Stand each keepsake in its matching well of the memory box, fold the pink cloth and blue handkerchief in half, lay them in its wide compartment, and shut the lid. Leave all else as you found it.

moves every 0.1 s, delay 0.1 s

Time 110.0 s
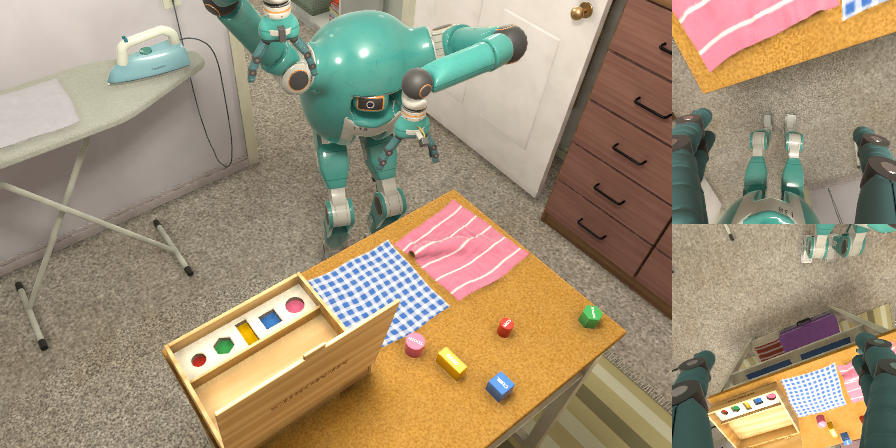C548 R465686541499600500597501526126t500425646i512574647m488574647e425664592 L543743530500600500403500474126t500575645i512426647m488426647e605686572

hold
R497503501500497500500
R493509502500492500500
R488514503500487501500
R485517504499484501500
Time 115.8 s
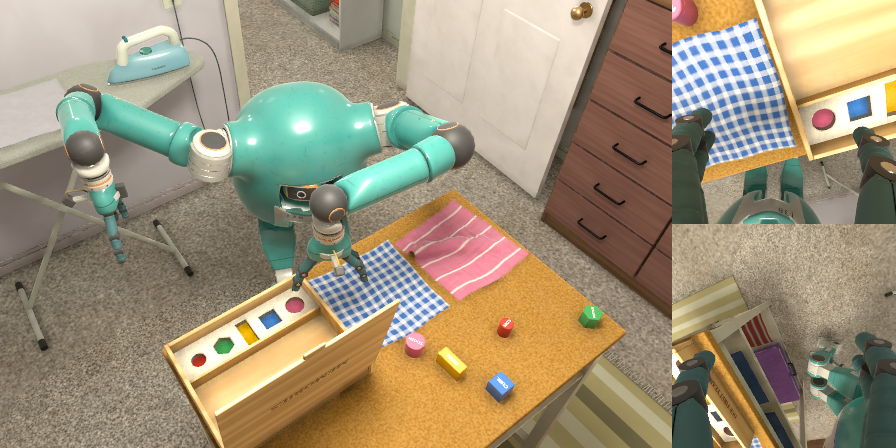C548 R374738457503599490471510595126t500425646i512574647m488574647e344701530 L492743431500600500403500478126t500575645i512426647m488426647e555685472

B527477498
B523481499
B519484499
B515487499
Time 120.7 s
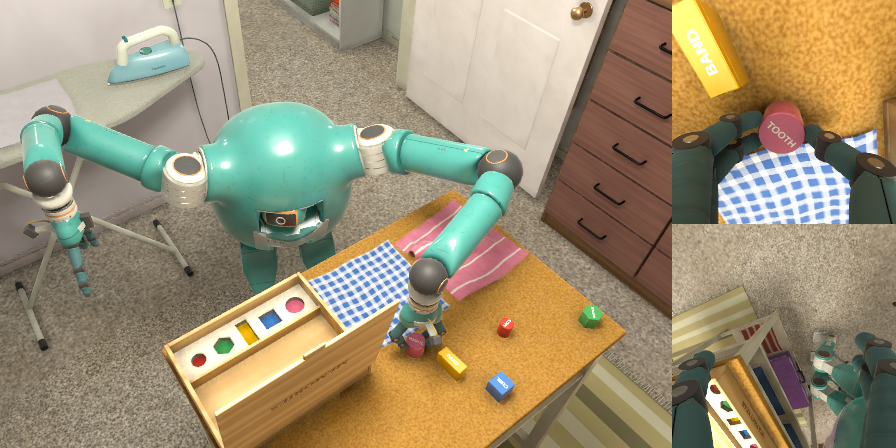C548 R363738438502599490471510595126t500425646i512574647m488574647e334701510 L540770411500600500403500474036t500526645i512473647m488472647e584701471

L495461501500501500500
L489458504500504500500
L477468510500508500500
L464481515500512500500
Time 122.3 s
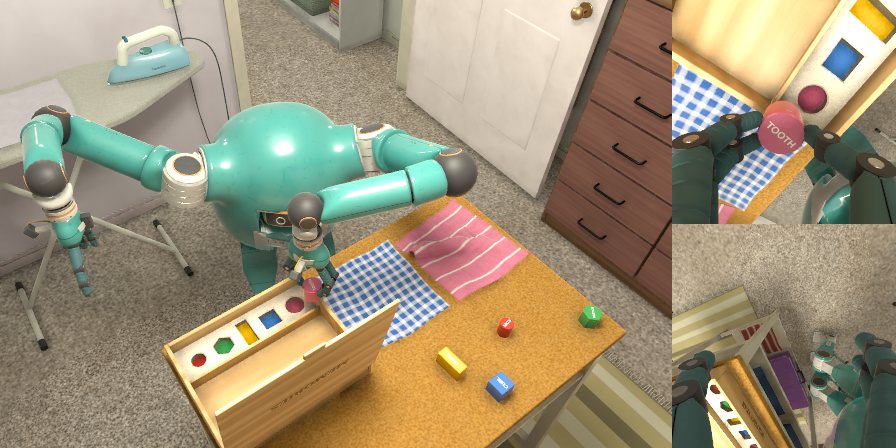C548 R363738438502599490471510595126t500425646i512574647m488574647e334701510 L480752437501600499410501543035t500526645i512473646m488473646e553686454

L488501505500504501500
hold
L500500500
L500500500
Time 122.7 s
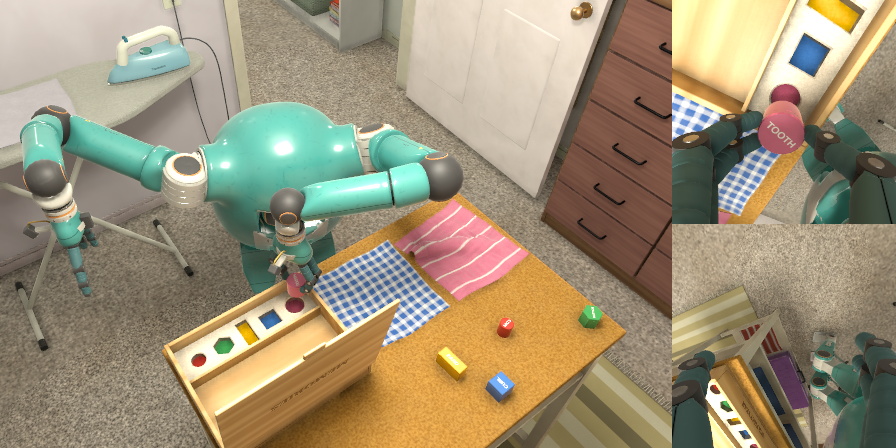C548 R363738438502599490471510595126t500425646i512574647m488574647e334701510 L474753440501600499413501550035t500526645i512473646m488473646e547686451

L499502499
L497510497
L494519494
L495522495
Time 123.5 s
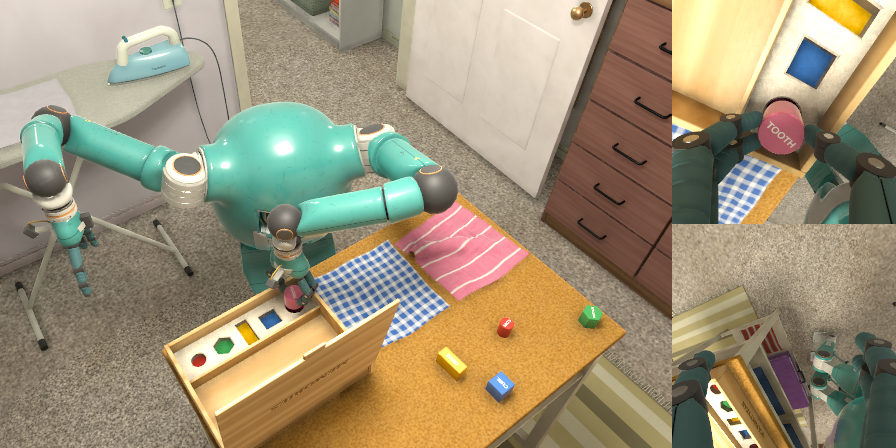C548 R363738438502599490471510595126t500425646i512574647m488574647e334701510 L471762438500600499413501550035t500526645i512473646m488473646e545691448

hold
hold
L501502500e499498501
L501505500e500500500
L500506501e499501499
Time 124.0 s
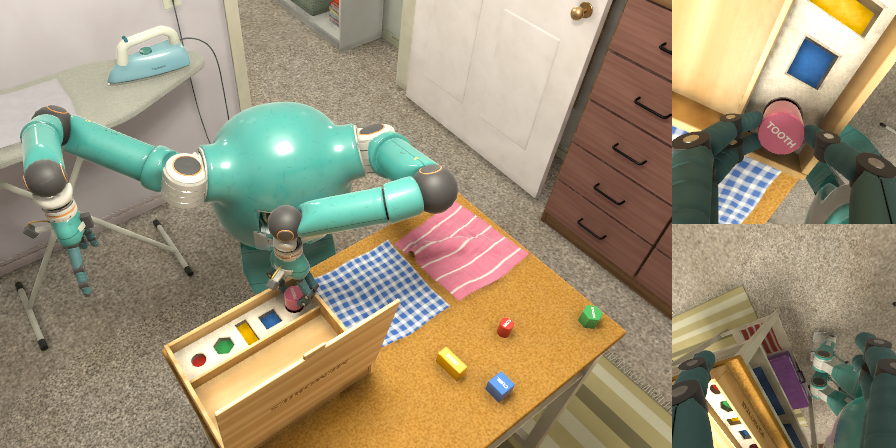C548 R363738438502599490471510595126t500425646i512574647m488574647e334701510 L472763438500600499413501550035t500526645i512473646m488473646e545691448

L500505500
L500505500
L500506500
L500506500
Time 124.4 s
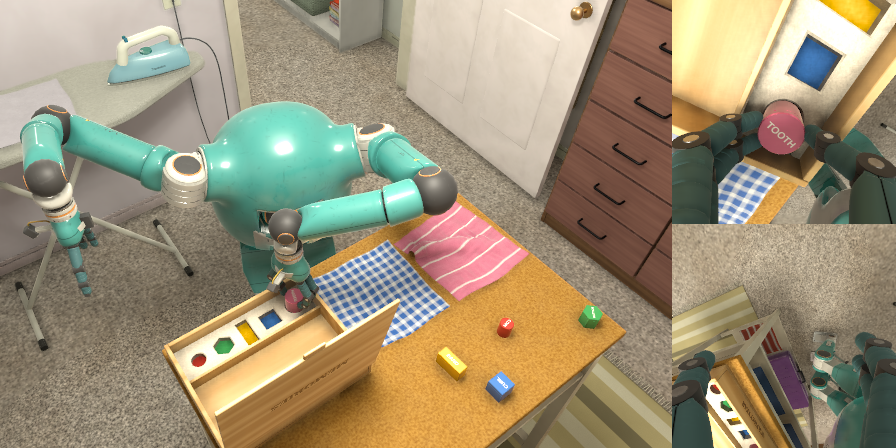C548 R363738438502599490471510595126t500425646i512574647m488574647e334701510 L472766438500600499413501550035t500526645i512473646m488473646e545692447

L500506500
L500506500
L500504500
hold
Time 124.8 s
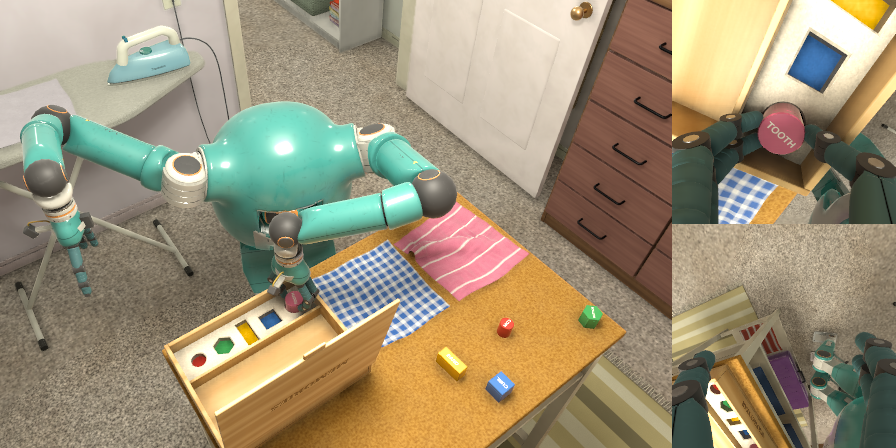C548 R363738438502599490471510595126t500425646i512574647m488574647e334701510 L472768438500600499413501550035t500526645i512473646m488473646e544693447

hold
Lt500490498i500509498m500509498
Lt500496499i500503499m500503499
Lt500501500i500499500m500499500
Lt500502500i500498500m500498500
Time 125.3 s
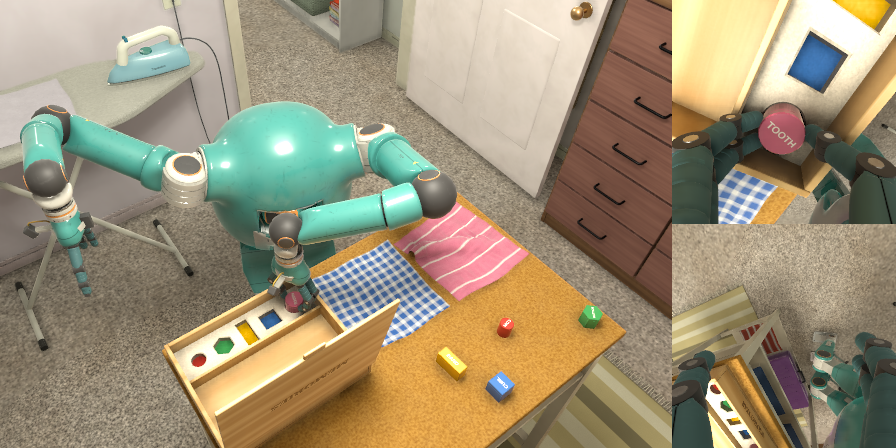C548 R363738438502599490471510595126t500425646i512574647m488574647e334701510 L472768438500600499413501550038t500527645i512472646m488472646e544693447

Lt500502500i500498500m500498500
Li500498500m500498500
hold
Lt500501500m500501500
L500499500t500502500m500501500
L500490500m500501500
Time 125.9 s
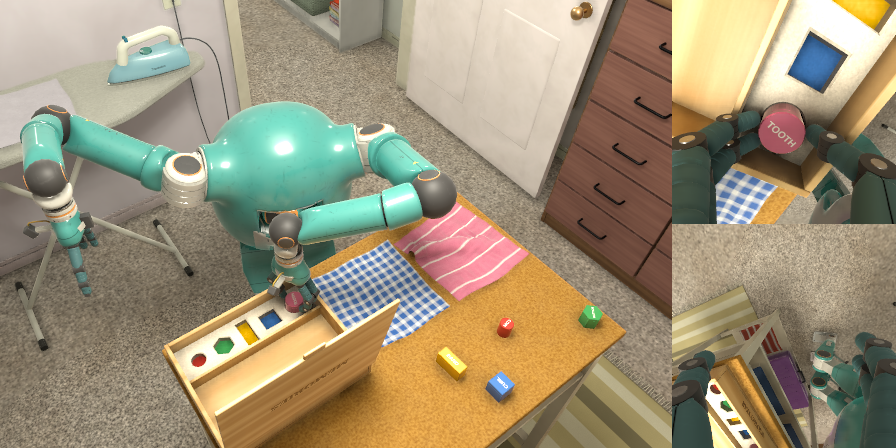C548 R363738438502599490471510595126t500425646i512574647m488574647e334701510 L472768438500600499413501550042t500529645i512470646m488470646e544693447

L500480500m500499500
L500478500
L500482500
L500490500
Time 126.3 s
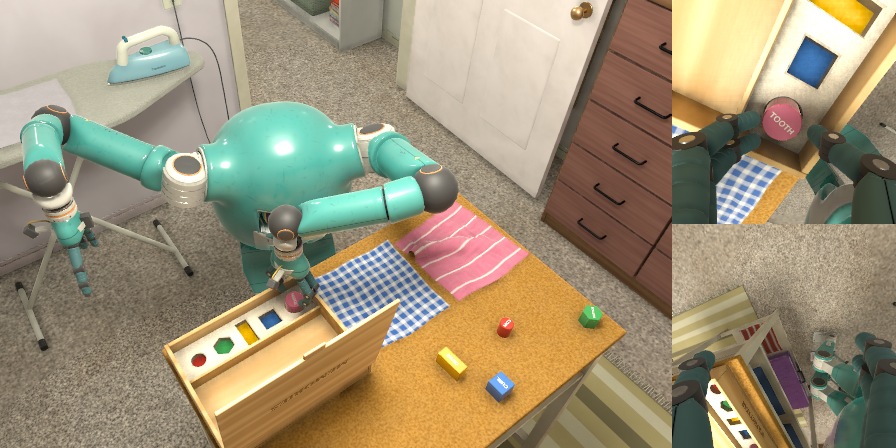C548 R363738438502599490471510595126t500425646i512574647m488574647e334701510 L472761438500600499413501550043t500531645i512470646m488470646e545690448

hold
hold
L500500500
L502500500t500504500i500497500m500497500
L513500499500499500500t500512500i500488500m500488500
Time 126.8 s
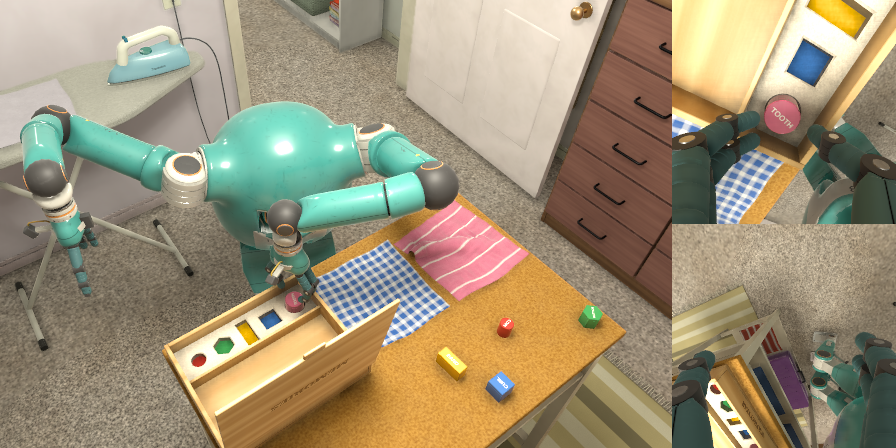C548 R363738438502599490471510595126t500425646i512574647m488574647e334701510 L472759438500600499413501550044t500531645i512470646m488470646e545689449

L527499498500497500500t500513500i500488500m500488500
L541499498499494500500t500509500e538499518
L549499498499493500500e543499524
L551498498499493500500i500498500e545503527
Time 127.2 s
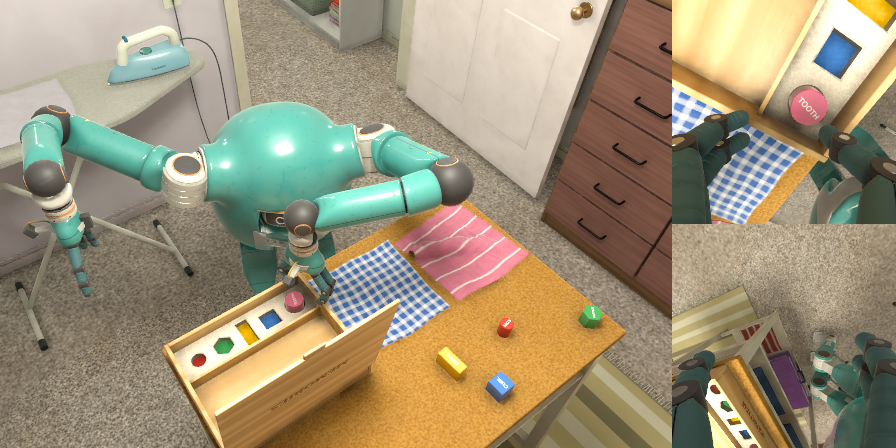C548 R363738438503599490471510595126t500425646i512574647m488574647e334701510 L483759437500600498411501545067t500543645i512459647m488459646e555689453

L552498498499494500500e544505530
L551499498499494500500e540506532
L551499498499493500500e538507535
L552499498500493500500e534508536
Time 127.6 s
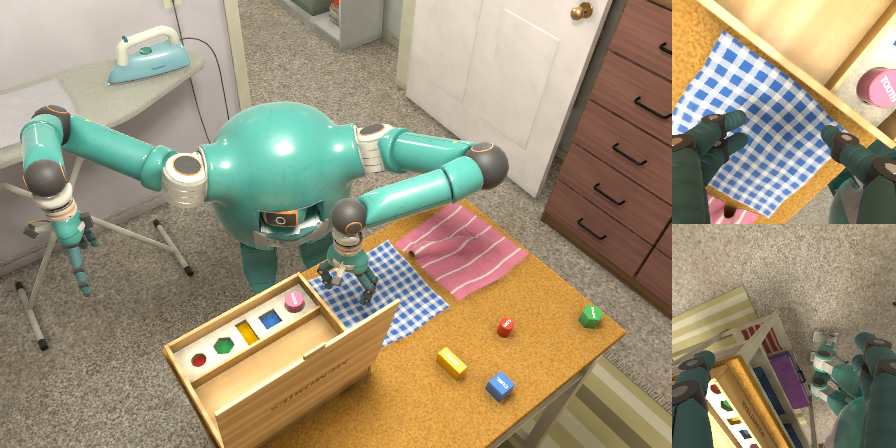C548 R363738438503599490471510595126t500425646i512574647m488574647e334701510 L506758436500600496407501536069t500544645i512457647m488458646e575691466

L551498497499493500500e530508537
L551499497499493500500e527509537
L551499497499494500500e522508536
L551499497499494500500
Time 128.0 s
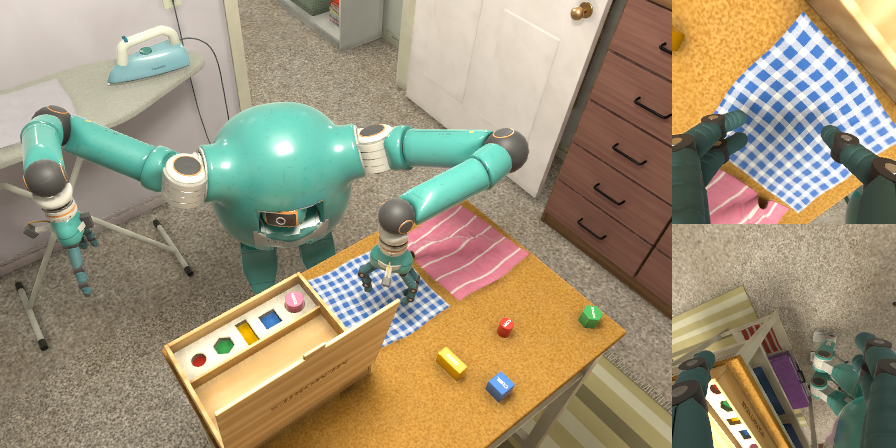C548 R363738438503599490471510595126t500425646i512574647m488574647e334701510 L529757435499600495403501526069t500544645i512457647m488458646e589695483

L551499497499493500500
L552499496498493500500
L552500497498493500500
L551500498499493499500
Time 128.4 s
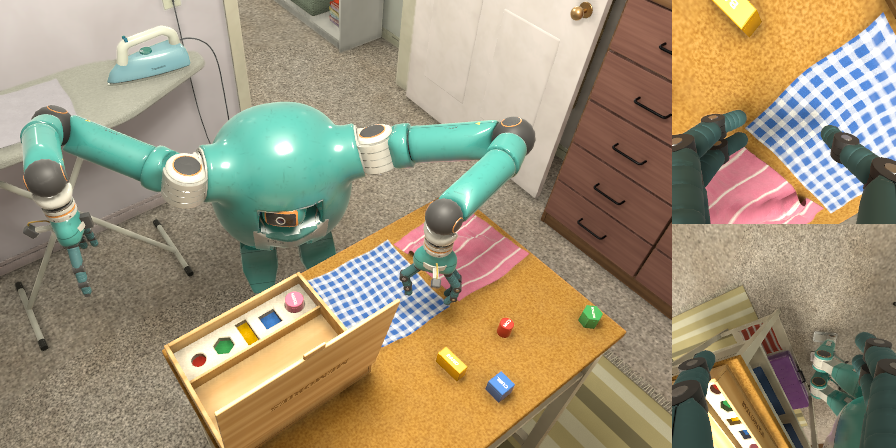C548 R363738438503599490471510595126t500425646i512574647m488574647e334701510 L552757433499600493401500516069t500544645i512457647m488458646e596699498

L551500497499493499500
L551501496499494500500
L552501497498494500500
L552501497498493499500
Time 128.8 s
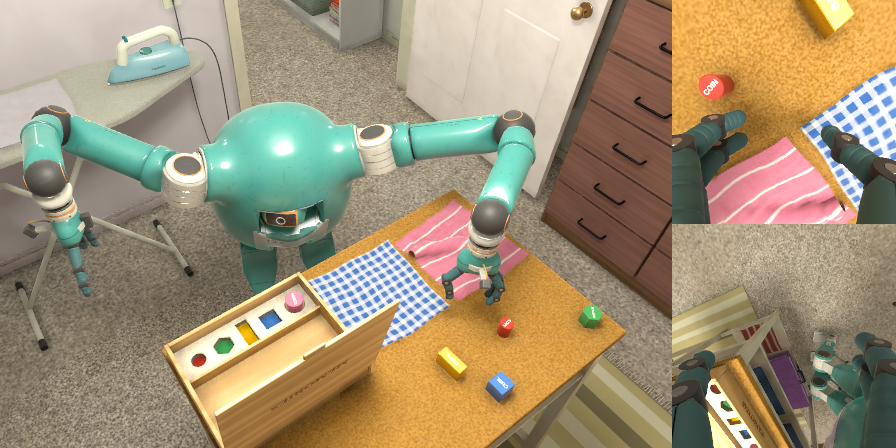C548 R363738438503599490471510595126t500425646i512574647m488574647e334701510 L577757432499600491400500505069t500544645i512457647m488458646e599703509

L552501497499493499500
L551502497499493499500
L552502497498493499500
L552501498498493499500e500500498
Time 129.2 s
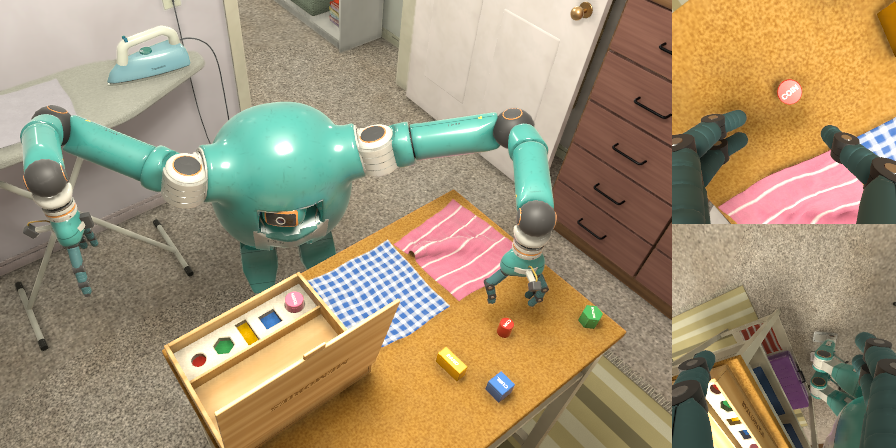C548 R363738438502599490471510595126t500425646i512574647m488574647e334701510 L597758430501599490400500495069t500544645i512457647m488458646e600704511

L553501498499493499500e499498494
L552501497499493499500
L552501497499493499500
L552501497499494499500
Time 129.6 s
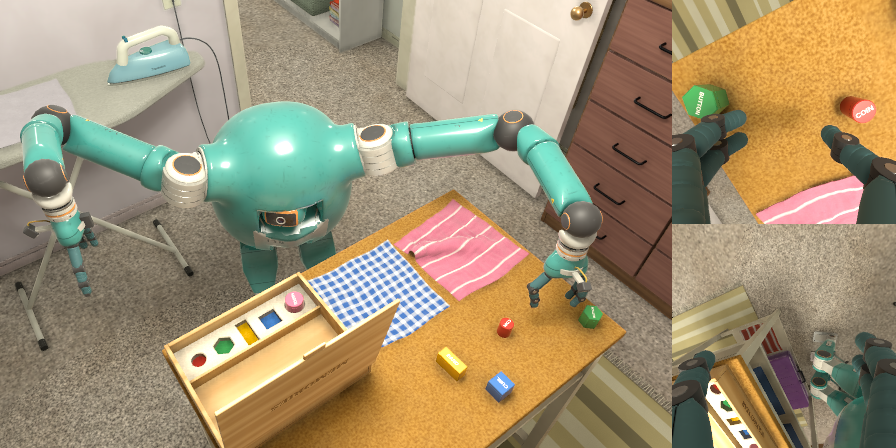C548 R363738438502599490471510595126t500425646i512574647m488574647e334701510 L620758429502599488401500485069t500544645i512457647m488458646e600704509

L549501497498494498500
L540501498499494498500
L528500499499496499500
L515500499
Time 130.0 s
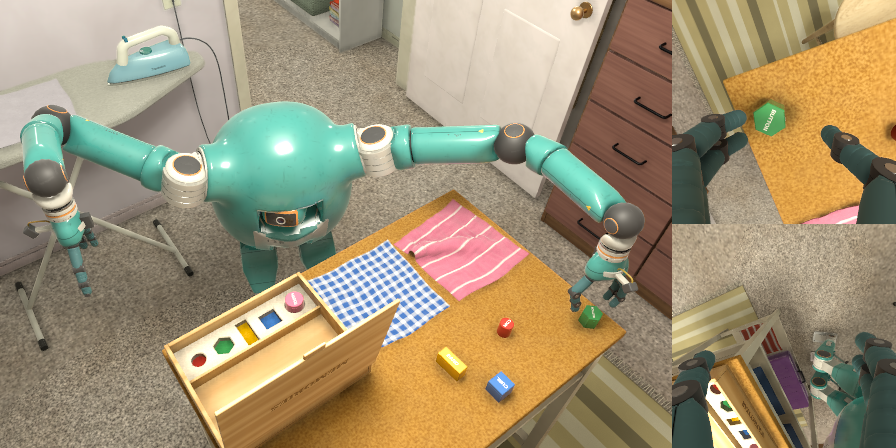C548 R363738438502599490471510595126t500425646i512574647m488574647e334701510 L641759428503599487403500476069t500544645i512457647m488458646e599706499

hold
hold
hold
L498508502500496500500t500495500i500505500m500505500
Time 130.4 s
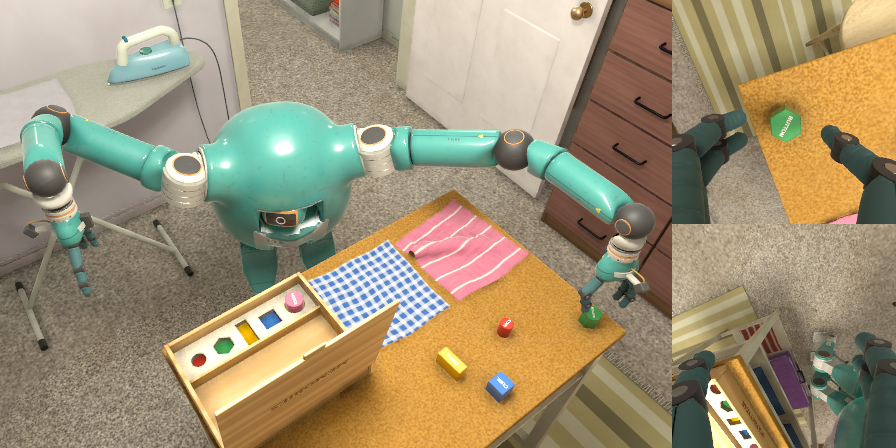C548 R363738438502599490471510595126t500425646i512574647m488574647e334701510 L645759428504599486403500474069t500544645i512457647m488458646e598707496

L496516504500493500500
L496521505500493499500t500495500i500505500m500505500
L497522503500495500500t500495500i500505500m500505500
L498520502500497500500t500498500i500501500m500501500
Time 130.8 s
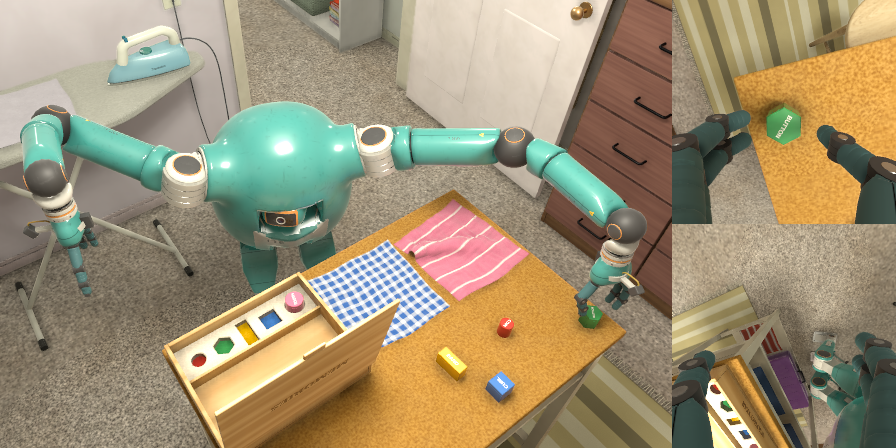C548 R363738438502599490471510595126t500425646i512574647m488574647e334701510 L643765429506599486406501467060t500539645i512462647m488462646e599708500

L499516501t500494500i500505500m500505500
L500508500t500498500i500502500m500502500
Lt500493499i500506499m500506499
L500500500t500501500i500501500m500501500
